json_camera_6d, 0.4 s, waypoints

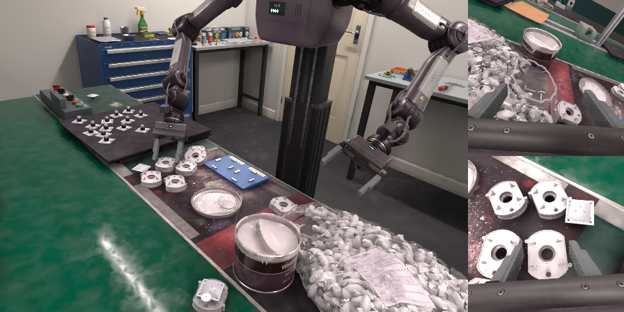R -226 9 1126, -14 96 -23, -99 -12 12, 65. L 278 50 864, -78 53 -35, -63 -61 48, 110. Base. Camera 557, 5 -89 -45
{"right": {"position": [-0.226, 0.009, 1.126], "rotation": [-0.085, -0.239, -0.967, -0.986, -0.117, 0.115], "gripper": 0.065}, "left": {"position": [0.278, 0.050, 0.864], "rotation": [-0.042, -0.594, -0.804, -0.630, -0.608, 0.483], "gripper": 0.110}, "base": [0.000, 0.000, 0.000]}

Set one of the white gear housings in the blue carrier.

{"right": {"position": [-0.226, 0.013, 1.127], "rotation": [-0.085, -0.237, -0.968, -0.986, -0.118, 0.115], "gripper": 0.047}, "left": {"position": [0.277, 0.050, 0.865], "rotation": [-0.043, -0.594, -0.804, -0.630, -0.608, 0.483], "gripper": 0.110}, "base": [0.000, 0.000, 0.000]}
